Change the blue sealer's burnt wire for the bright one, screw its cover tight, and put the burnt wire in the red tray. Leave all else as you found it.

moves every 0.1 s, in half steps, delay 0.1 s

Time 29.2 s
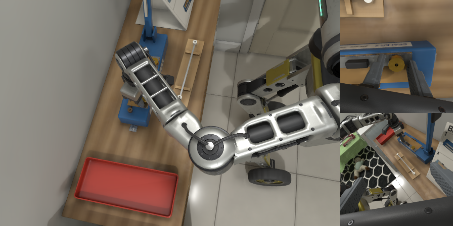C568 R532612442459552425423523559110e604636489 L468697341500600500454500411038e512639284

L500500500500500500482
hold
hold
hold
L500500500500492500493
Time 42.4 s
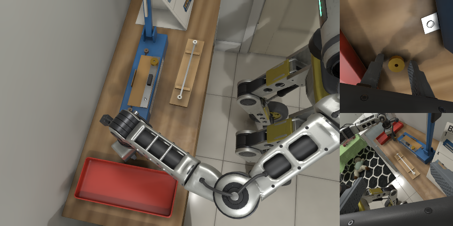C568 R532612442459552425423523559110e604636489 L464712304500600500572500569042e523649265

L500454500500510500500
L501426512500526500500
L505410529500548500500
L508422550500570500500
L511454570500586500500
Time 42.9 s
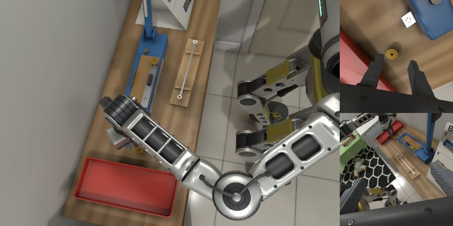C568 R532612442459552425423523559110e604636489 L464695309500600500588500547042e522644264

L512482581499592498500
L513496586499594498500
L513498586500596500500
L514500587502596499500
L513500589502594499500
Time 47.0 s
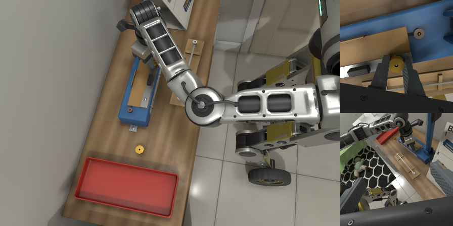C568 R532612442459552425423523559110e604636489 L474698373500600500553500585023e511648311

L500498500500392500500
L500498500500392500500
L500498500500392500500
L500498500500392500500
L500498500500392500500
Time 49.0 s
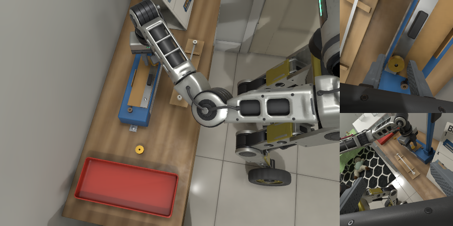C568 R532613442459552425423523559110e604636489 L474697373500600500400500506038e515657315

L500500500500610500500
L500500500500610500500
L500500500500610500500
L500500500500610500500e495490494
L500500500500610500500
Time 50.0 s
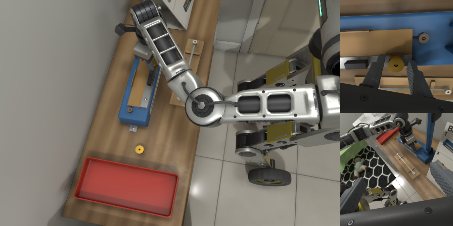C568 R532612442459552425423523559110e604636489 L474697373500600500554500584038e511648311

L500498500500610500500
L500500500500610500500e499494498
L500500500500610500500
L500500500500610500500
L499500498500610500500
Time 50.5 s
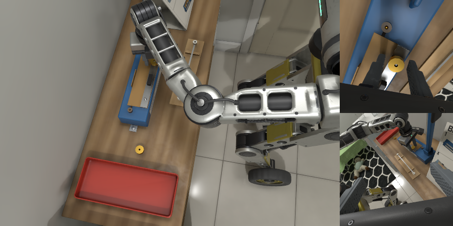C568 R532612442459552425423523559110e604636489 L474697373500600500600500496038e510645310

L500500500500612500500
L500500500500612500500
L500500500499610498500
L500500500499610498500
L500498500500610500500
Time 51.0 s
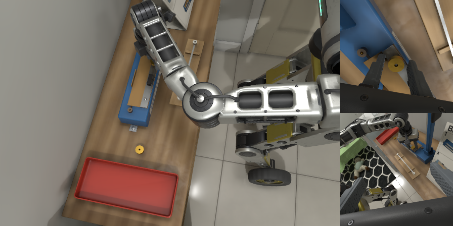C568 R532613442459552425423523559110e604636489 L474697373500600500546500411038e509642310

L500500500500610500500
L500500500500610500500e500500500
L500500500500604500500
L500500500500564500500
L500500500500522500500
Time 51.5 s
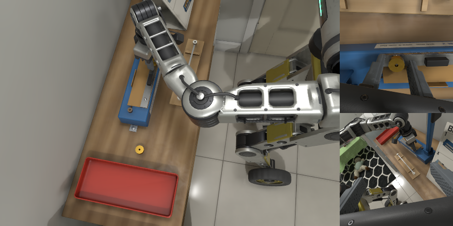C568 R532613442459552425423523559110e604636489 L474697373500600500448500415038e509640310

hold
hold
L500500500500500500481
hold
hold
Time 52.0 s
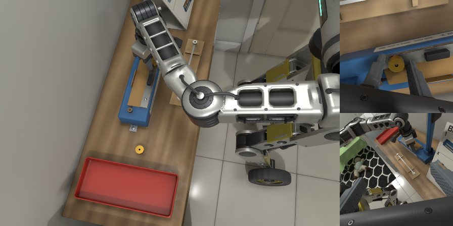C568 R532612442459552425423523559110e604636489 L474697373500600500440500420024e509640310

hold
L500500500500492500495
L500500500500452500500
L500500500500412500500
L500500500500394500500
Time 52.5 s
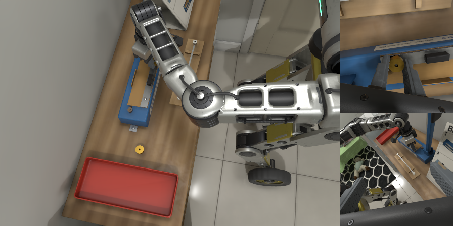C568 R532612442459552425423523559110e604636489 L474697373500600500452500412023e509640310

L500500500500390500500
L500500500500388500500
L500500500500388500500
L500500500500390500500
L500500500500390500500
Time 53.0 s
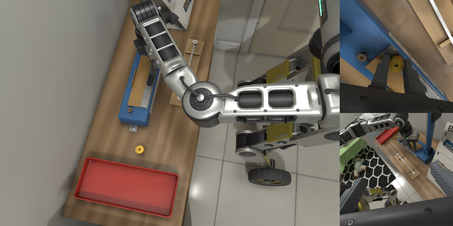C568 R532612442459552425423523559110e604636489 L474697373500600500551500414023e509642310

L500500500500390500500e504516502
L500500500500390500500
L500500500500390500500
L500500500500388500500
L500500500500388500500
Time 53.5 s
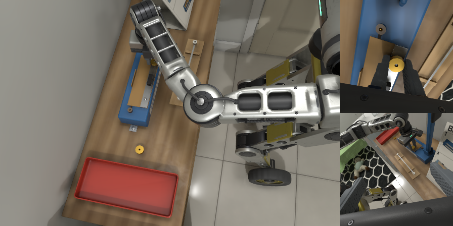C568 R532612442459552425423523559110e604636489 L474697373500600500600500501023e510645311

L500500500500390500500
L500498500500390500500
L500498500500390500500e506518505
L500498500500390500500
L500498500500388500500
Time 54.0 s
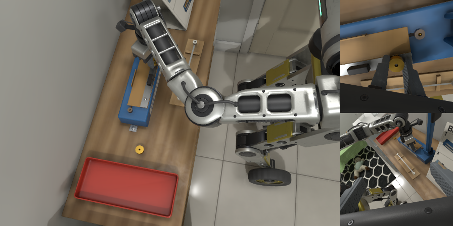C568 R532612442459552425423523559110e604636489 L474697373500600500549500587023e511649311

L500498500500388500500
L500498500500390500500
L500498500500390500500
L500498500500390500500
L500498500500390500500
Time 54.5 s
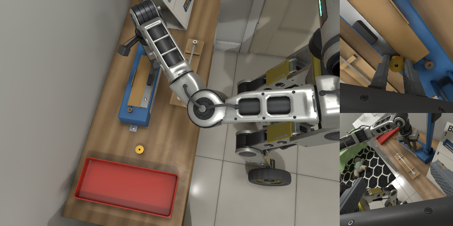C568 R532613442459552425423523559110e604636489 L474697373500600500449500586023e513652313

L500498500500388500500e510520513
L500498500500388500500
L500498500500398500500
L500498500500436500500
hold
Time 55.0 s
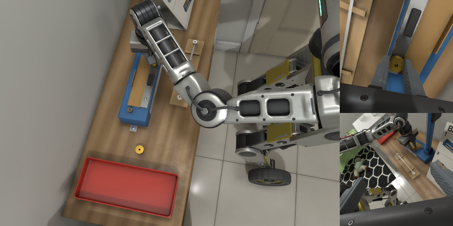C568 R532612442459552425423523559110e604636489 L474697373500600500400500501023e515657315

hold
L500498500500500500500
L500498500500500500515
hold
hold
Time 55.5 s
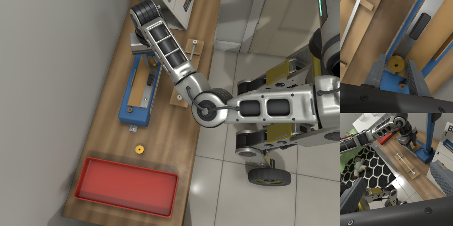C568 R532612442459552425423523559110e604636489 L474697373500600500400500491038e515657315

hold
L500502500499508498500
L500502500500546500500
L500500500500588500500
L502500499500606500500
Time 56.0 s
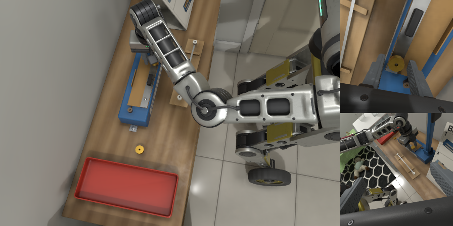C568 R532613442459552425423523559110e604636489 L474697373500600500401500515038e515656315

L500500500500610500500
L500500500500612500500
L499500498500610500500
L500500500500610500500
L500500500500610500500e496492495
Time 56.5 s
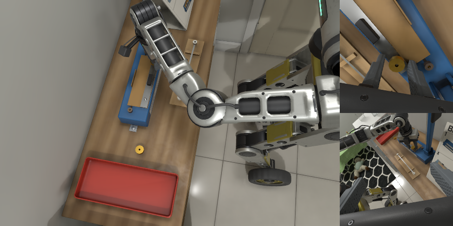C568 R532612442459552425423523559110e604636489 L474697373500600500463500593038e512652312

L500500500500610500500
L500500500500610500500
L500500500500610500500
L500500500500610500500
L500500500500612500500
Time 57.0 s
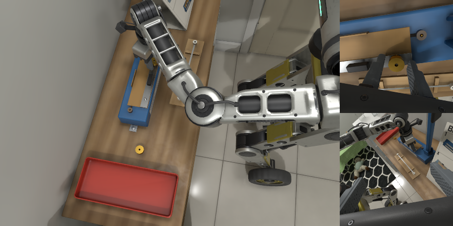C568 R532612442459552425423523559110e604636489 L474697373500600500562500578038e511648311

L500500500500612500500
L500500500500610500500
L498500501500610500500
L500500500499610498500
L500500500499610498500e500496500
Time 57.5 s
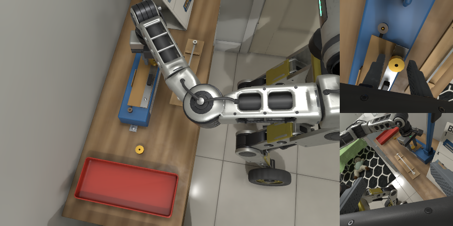C568 R532612442459552425423523559110e604636489 L474697373500600500599500485038e510644310

L500500500502610499500
L500502500502610499500
L500500500500612500500
L500500500500612500500
L500500500500610500500
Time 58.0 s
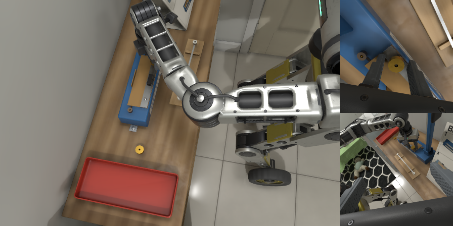C568 R532612442459552425423523559110e604636489 L474697373500600500536500407038e509642310

L500500500500610500500
L500500500500610500500
L500500500500602500500
L499500498500564500500
L500500500500524500500
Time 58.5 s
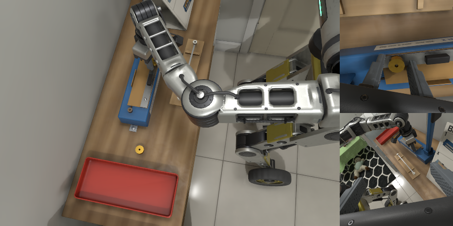C568 R532612442459552425423523559110e604636489 L474697373500600500443500418038e509639310

L500500500
hold
L500500500500498500481
hold
hold
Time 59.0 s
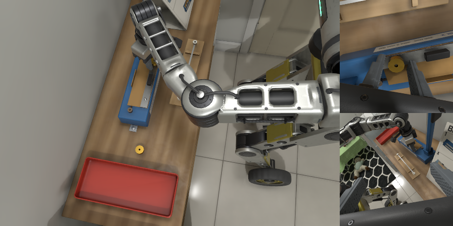C568 R532612442459552425423523559110e604636489 L474697373500600500440500420025e509639310

hold
L500500500500492500500
L500500500500454500495
L500500500500412500500
L500500500500394500500e503514500
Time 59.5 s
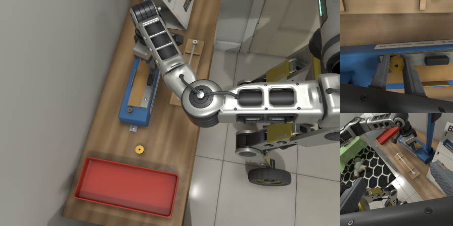C568 R532612442459552425423523559110e604636489 L474697373500600500461500408023e509639310

L500500500500390500500
L500498500500388500500
L500498500500390500500
L500498500500390500500
L500498500500390500500
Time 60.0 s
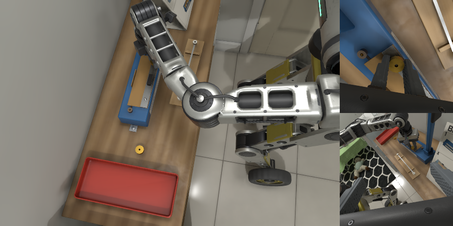C568 R532612442459552425423523559110e604636489 L474697373500600500559500419023e509642310

L500498500500388500500
L500498500500388500500
L500498500500390500500e505516504
L500498500500390500500
L500498500500390500500
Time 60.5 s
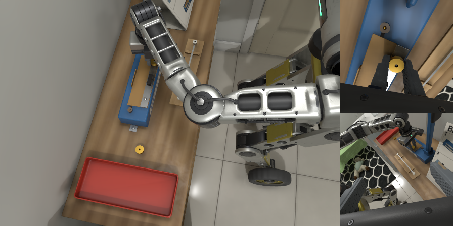C568 R532612442459552425423523559110e604636489 L474697373500600500599500511023e510645310

L500498500500390500500
L500498500500388500500
L500498500500388500500
L500498500500390500500
L500498500500390500500
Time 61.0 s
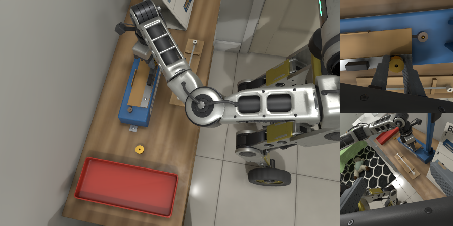C568 R532613442459552425423523559110e604636489 L474697373500600500540500592023e511648311

L500498500500390500500e506518508
L500498500500390500500
L500498500500388500500
L500498500500388500500
L500498500500390500500
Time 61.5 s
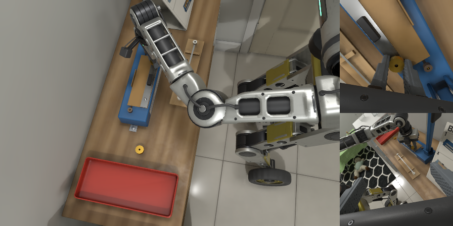C568 R532612442459552425423523559110e604636489 L474697373500600500440500580023e513652313

L500498500500390500500
L500498500500390500500
L500498500500396500500
L500498500500436500500
L500498500500478500500
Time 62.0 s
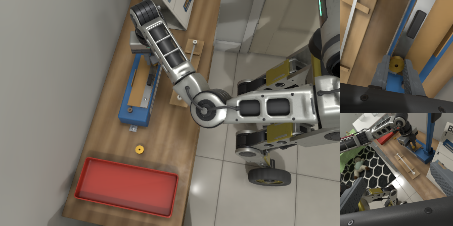C568 R532612442459552425423523559110e604636489 L474697373500600500400500495023e514656315

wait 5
L500496500
hold
hold
L500496500500500500515
hold
hold
hold
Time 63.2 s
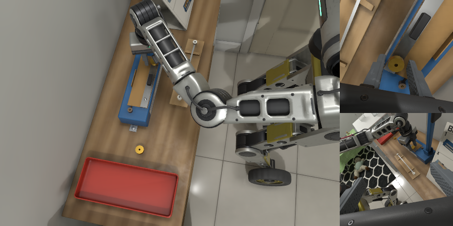C568 R532612442459552425423523559110e604636489 L474697373500600500400500491038e514656315

L502502499500524500500
L502502499500570500500e498496497
L500500500500600500500
L500500500500610500500
L500500500500610500500
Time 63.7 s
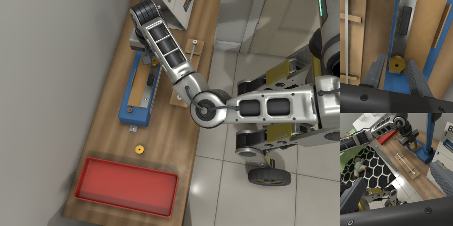C568 R532612442459552425423523559110e604636489 L474697373500600500406500535038e514655314

L500500500500610500500
L500500500500610500500
L500500500500610500500
L500500500500610500500
L500500500500610500500
